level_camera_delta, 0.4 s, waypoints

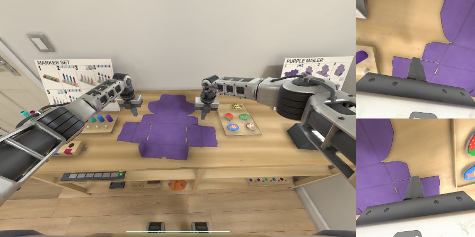R 138 488 442, 0 100 0, 100 0 -6, 0. L -242 488 466, 1 100 -1, 100 -1 -6, 0. Base. Head 0 49. Camera 1342, 0 75 66, 100 0 0

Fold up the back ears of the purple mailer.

R501502504501500500500 L501502505501500501500 B500500500
